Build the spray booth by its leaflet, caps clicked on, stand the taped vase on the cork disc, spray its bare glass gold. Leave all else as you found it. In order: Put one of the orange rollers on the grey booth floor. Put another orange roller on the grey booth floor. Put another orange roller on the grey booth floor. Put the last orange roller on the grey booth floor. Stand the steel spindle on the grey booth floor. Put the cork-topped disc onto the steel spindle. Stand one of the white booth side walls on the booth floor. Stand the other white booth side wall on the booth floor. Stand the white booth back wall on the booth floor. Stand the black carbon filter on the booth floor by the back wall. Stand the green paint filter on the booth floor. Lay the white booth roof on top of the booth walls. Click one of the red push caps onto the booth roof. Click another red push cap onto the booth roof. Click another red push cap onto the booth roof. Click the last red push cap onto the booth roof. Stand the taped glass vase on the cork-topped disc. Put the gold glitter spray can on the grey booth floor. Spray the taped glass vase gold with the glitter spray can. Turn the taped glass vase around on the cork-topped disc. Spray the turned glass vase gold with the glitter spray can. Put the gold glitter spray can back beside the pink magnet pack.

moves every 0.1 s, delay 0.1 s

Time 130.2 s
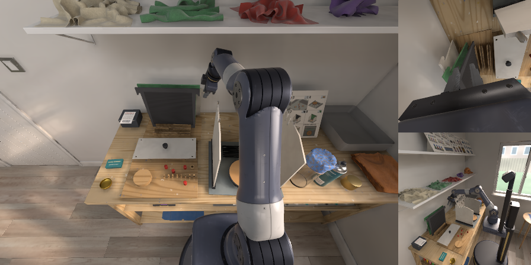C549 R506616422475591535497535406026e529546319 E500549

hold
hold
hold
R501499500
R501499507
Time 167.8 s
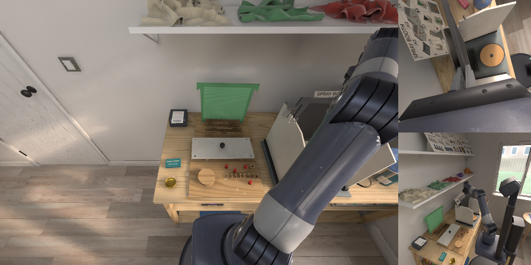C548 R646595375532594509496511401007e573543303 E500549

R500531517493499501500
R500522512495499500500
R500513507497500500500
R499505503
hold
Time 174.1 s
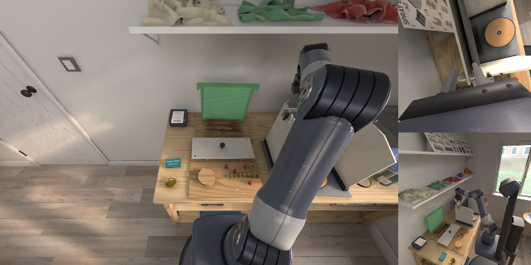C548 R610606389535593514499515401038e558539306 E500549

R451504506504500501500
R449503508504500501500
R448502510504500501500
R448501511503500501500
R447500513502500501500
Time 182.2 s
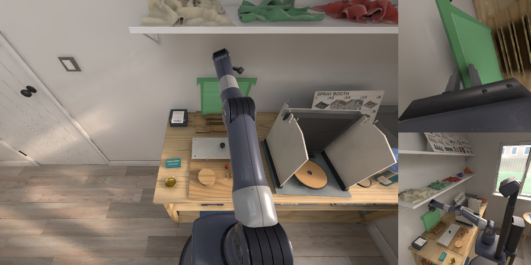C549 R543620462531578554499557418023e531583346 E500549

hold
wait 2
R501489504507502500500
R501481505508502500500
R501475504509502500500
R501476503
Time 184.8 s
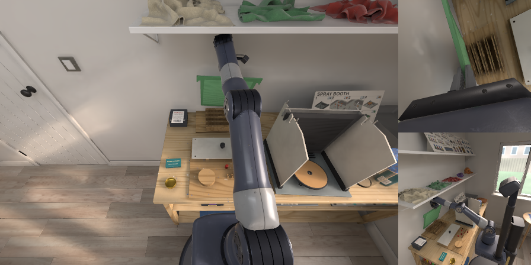C549 R543608444532588535497538408007e531572341 E500549

R502497481506499499500
R502498478506499500500
R502497475508499499500
R502494471509499499500
R501487465509499499500
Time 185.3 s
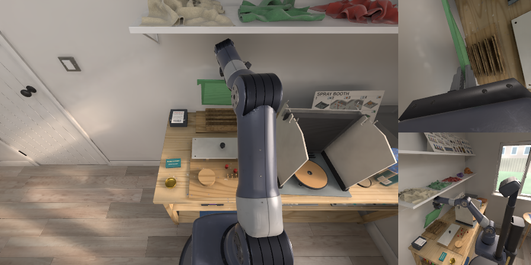C549 R544607434534581548500551414007e532547320 E500549

R501478460509500500500
R501469460507500500500
R501463462504500500500
R501461465504500500500
R501458466505500500500
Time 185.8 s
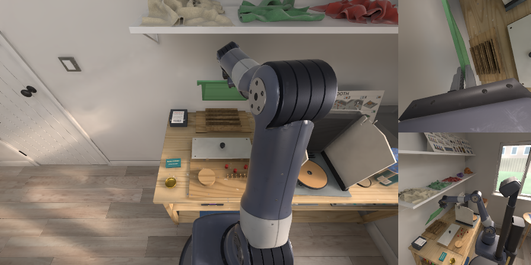C549 R544592414533574558500562421007e534531295 E500549

R501455468507500500500
R501454472508500500500
R501453475506500500500
R505454477503501500500
R519462480
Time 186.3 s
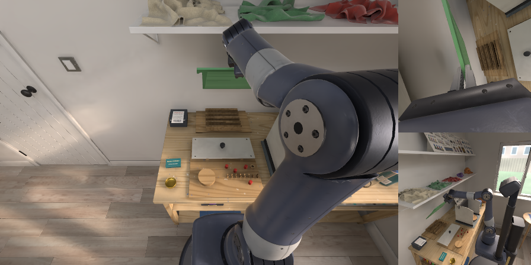C548 R544570399533567566501570429007e536526277 E500549

R534472483
R546482487
R550489489501501500500
R551491487
R551490483500501500500
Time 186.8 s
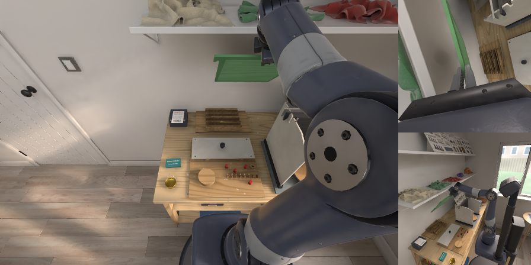C548 R563556390533567567500571429007e538525268 E500549

R548488480497501500500
R546486478495502500500
R546485477494502500500
R546485478493501499500
R547485479491501499500
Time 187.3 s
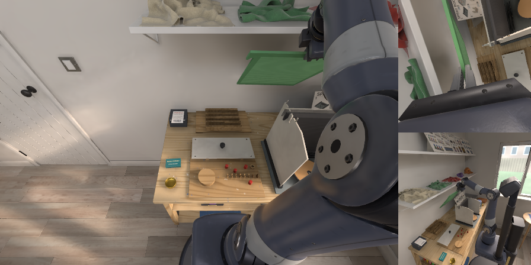C548 R589550379534571561498565424007e540525267 E500549

R548485479491501500500
R548487478491501500500
R547488476492501500500
R545490475493501500500
R545491472494501500500
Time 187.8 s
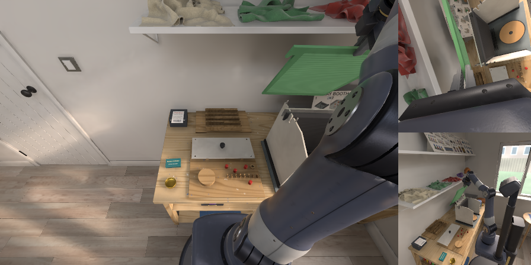C548 R615542367534581547498551414007e549527277 E500549

R544493470495501499500
R542494469496501499500
R536496472497501500500
R530497477498501500500
R523498483
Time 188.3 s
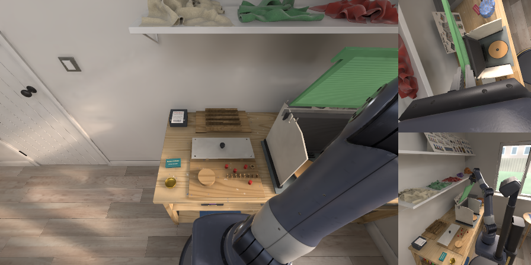C548 R638539351535585539497543410007e561531282 E500549

R515498488
R507499494
hold
hold
R499499500500500500500
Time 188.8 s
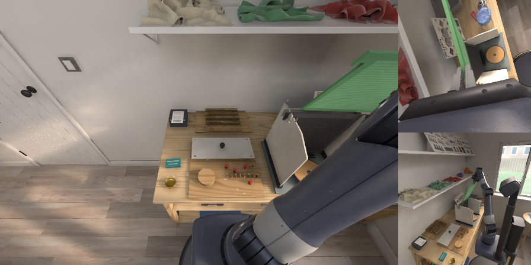C548 R645539346535586538497542409007e566532282 E500549

hold
hold
R499499500500500500500
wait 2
R500500499
hold
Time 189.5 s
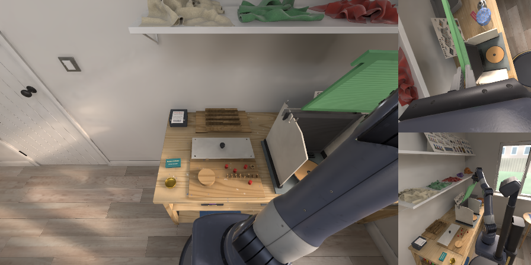C548 R645539346535586538497541409007e566532282 E500549

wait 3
R499499500
R498499500
R498499500
hold
hold
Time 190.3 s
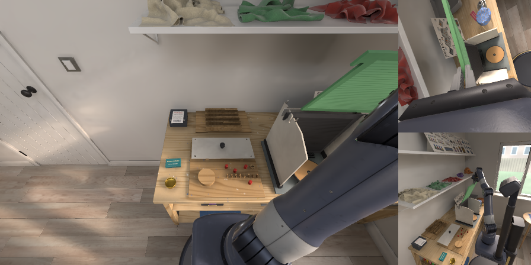C548 R645539346535586538497541409007e566532282 E500549

R499509505498500500500
R500520511495500500500
R500532519492500500500
R500538523491499500500
R500542526490499500500
R501544526490500500500
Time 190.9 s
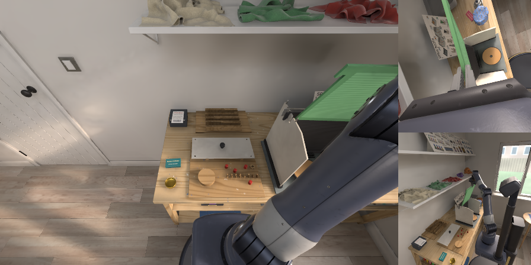C548 R645552354535589528497531405007e567534287 E500549

R500545525491500500500
R500547524491500501500
R500547521492500501500
R500548518492500501500
R500549515493500500500
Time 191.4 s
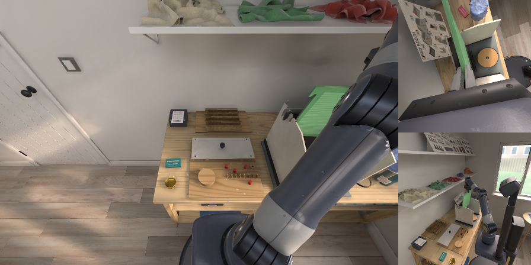C548 R646580369535593510497511401007e572542302 E500549

R500548513494500500500
R499542509495500500500
R499537506496500500500
R500527503
R499517501499500501500
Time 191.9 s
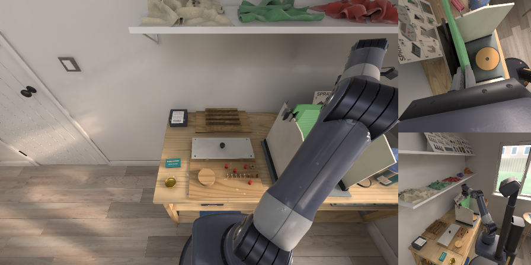C549 R646604375535594500497501400007e574547309 E500549

R499508500
R499502500
hold
hold
hold
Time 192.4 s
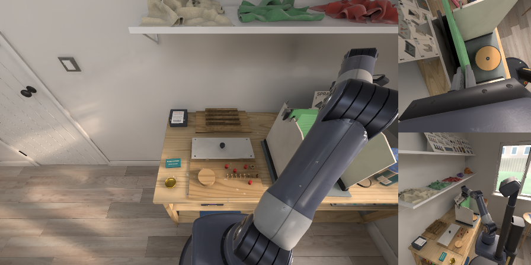C548 R646608375534594499496500400007e575548309 E500549

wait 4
R500502499
R499506499
R499509499
R499509498
R500509498
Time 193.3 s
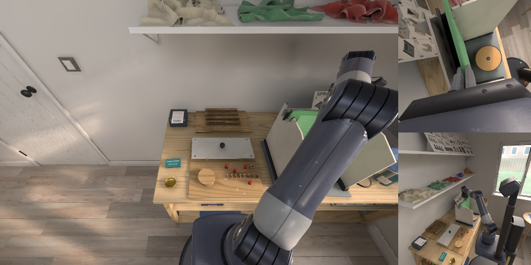C548 R646611375534594499496500400007e575548309 E500549

R500508499
hold
hold
hold
R499499499
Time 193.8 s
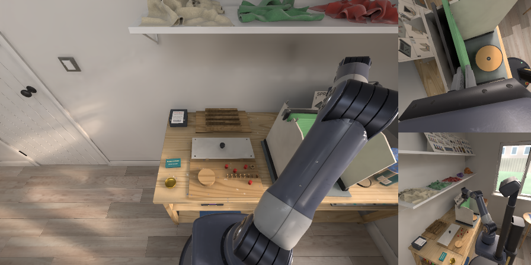C548 R646614375534594499496500400007e575549310 E500549

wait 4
R499501499500500499500
R499504499
R499506499
R499508499
R499508499
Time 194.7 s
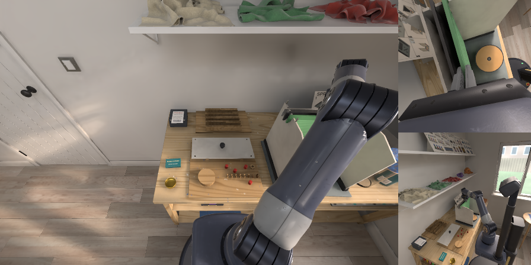C548 R646617375535594499496500400007e575549310 E500549

R500506499
hold
hold
R499500499
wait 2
R500500499
R501500499500500499510
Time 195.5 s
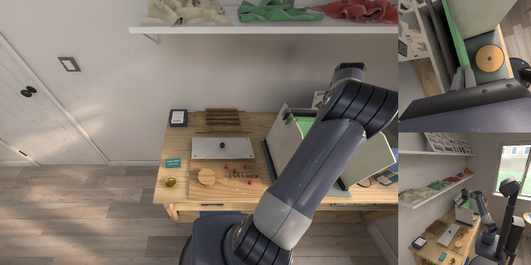C548 R646619375534594499496500400007e575549310 E500549

hold
hold
hold
hold
hold
R500490500
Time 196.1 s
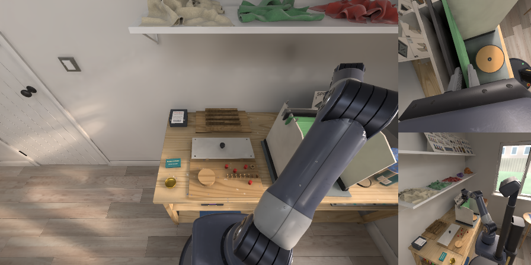C548 R647619375535594499496500400017e575549310 E500549

R501480500
R500471500
R496468500500499500533
R479472505500496501500
R460479509499493502500
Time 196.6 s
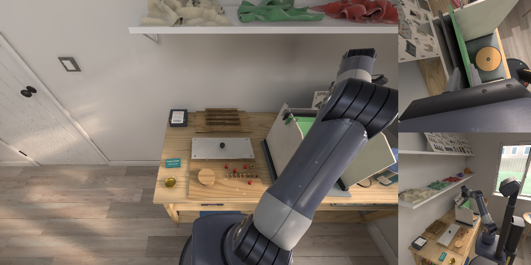C548 R643605377535594500499500400032e572547309 E500549

R450487510498491501500
R447495508498490501500
R445500505498490501500
R446503502498490501500
R448507501498489501500
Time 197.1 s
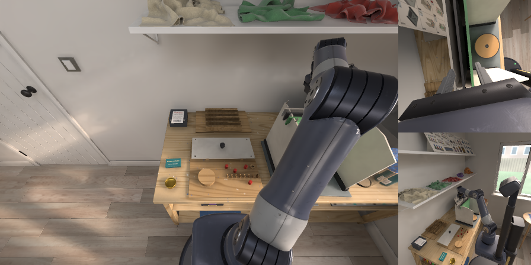C548 R614603381533594503518497402050e558538304 E500549

R452511499498489501500
R455515497498489501500
R459518495499490500500
R460524497499490500500
R458530500499489500500
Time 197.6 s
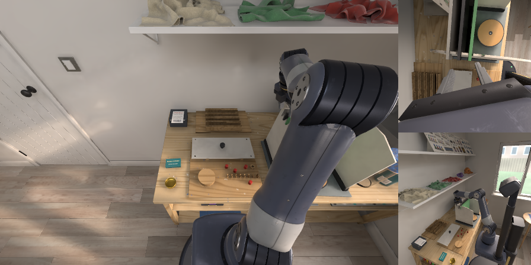C548 R590613380532594506538493408050e548534298 E500549

R460534504500489501500
R461536507500490501500
R462537508500491501500
R463537508501492502500
R463537506501492502500
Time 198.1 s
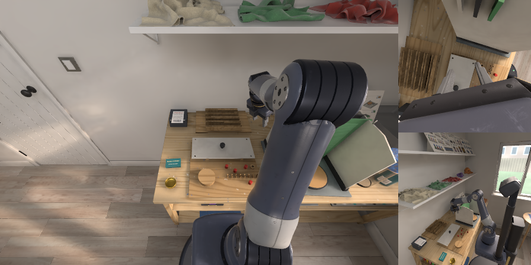C549 R570631383530595511553493415050e543535302 E500549

R461538505501492502500
R462537503501493503500
R462537501501493503500
R462537499500493503500
R462537497500493503500
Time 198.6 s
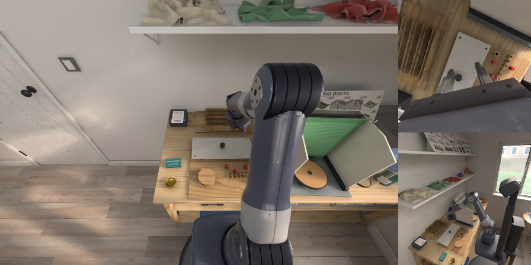C548 R549652386524596516564497424050e537540311 E500549

R467532496501494503500
R472527495501495503500
R480519495500496502500
R487513496
R493506497500499501500
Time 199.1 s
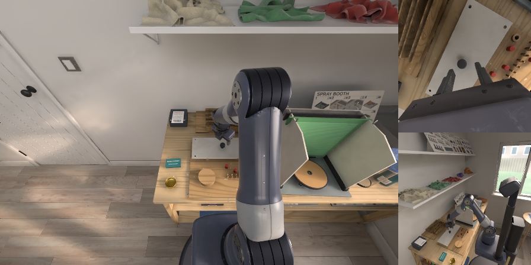C549 R533667384519596518571499430050e530546319 E500549

hold
hold
hold
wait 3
R502499499
hold
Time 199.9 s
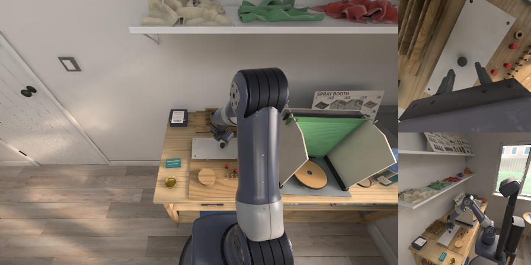C548 R532668383518597519572500430050e529546319 E500549

hold
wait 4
R501510504
R501521508
R502527509500501500500
R504528507
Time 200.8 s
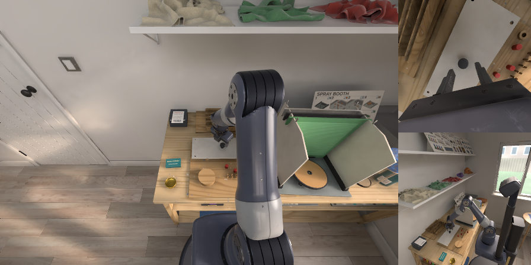C548 R533673385518597518572500430050e529550323 E500549

R505524506
R504517503
R502509501
hold
hold
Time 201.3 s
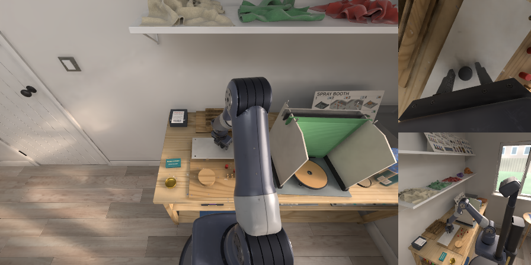C549 R534684388519597518571500430050e529558331 E500549

R500499499500500500460
R500499499500500500460
R500499499500500501460
R501499499500500501464
hold
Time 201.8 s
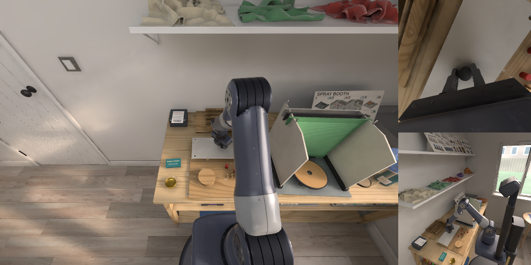C549 R534684388518597518571500430029e529557331 E500549

hold
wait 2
R501490500501500499500
R501479502
R502466503
R503456504
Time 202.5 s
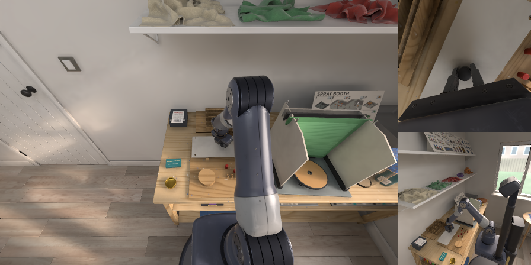C549 R534678389519596519571500430029e530553326 E500549

R504450503500501499500
R506448502
R509447501
R511447500
R513449498
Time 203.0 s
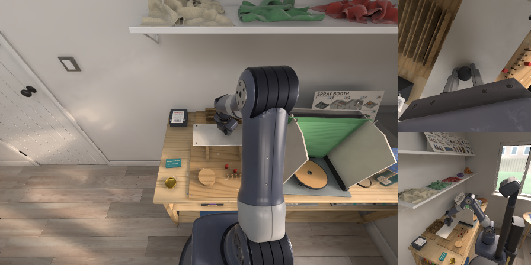C548 R538650390520596519571499429029e533541312 E500549

R515448498500501499500
R518451496
R520451496500501499500
R520454495
R520457494499501500500
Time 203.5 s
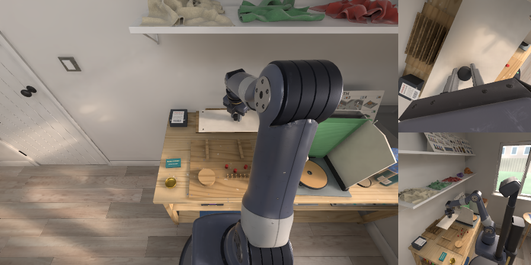C548 R547623389521596518570498428029e537533299 E500549

R519461493
R519464493500501499500
R522463492
R526465492500500500500
R536473495500499501500
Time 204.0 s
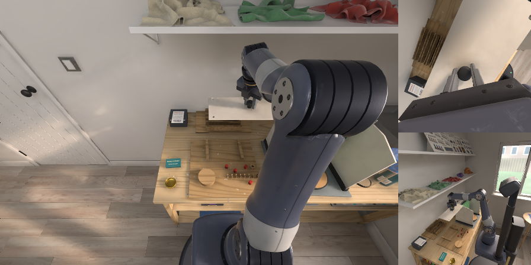C548 R558602385522596517569498428029e540530292 E500549

R546482497500499501500
R550489494501500501500
R550491489501501500500
R542493487500502500500
R536494487500502500500
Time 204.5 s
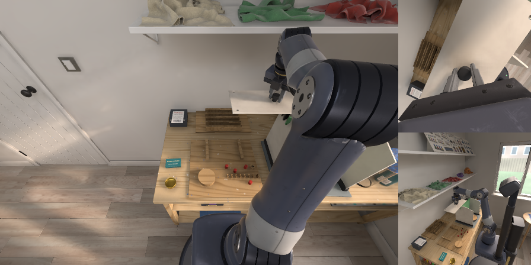C548 R580594382520596518570499428029e546530291 E500549

R526496490
R517496492
R508498495
R502499498
hold
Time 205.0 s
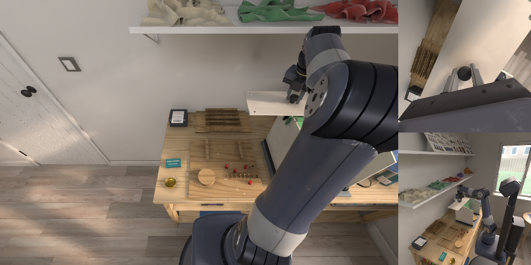C548 R593593377520596518568499427029e549530289 E500549

hold
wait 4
B499498500
B494489500
B488477500
R503499497 B483465501
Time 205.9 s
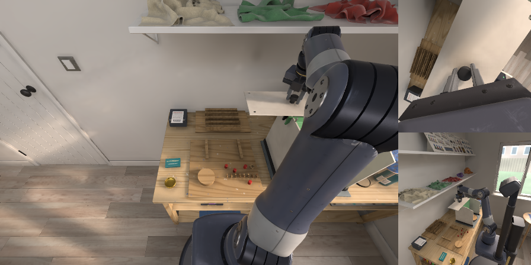C549 R594593377520596517568499427029e550530289 E500549

B478456501
B475450501
B474446500
B473445500
B475449501
